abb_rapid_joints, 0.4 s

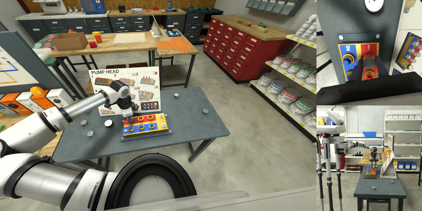R joints -80 99 94 126 85 82 30, 613 112 81, 0 0 -100, 97 24 0, 33. Torso joints 669. Base. Head -7 50. Camera 247 -10 606, 64 -8 -76, -12 -99 0
MoveAbsJ [-79.6,99.0,93.7,126.1,84.9,81.7,30.5], vmax, fine, tool0;
g_MoveTo 33.2;
Set_torso [668.6];
Set_base [0.0,0.0,0.0];
Set_head [-7.1,49.6];

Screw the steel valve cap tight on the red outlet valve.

MoveAbsJ [-79.7,97.3,93.1,126.3,86.5,83.3,73.6], vmax, fine, tool0;
g_MoveTo 22.2;
Set_torso [669.5];
Set_base [0.0,-0.1,0.0];
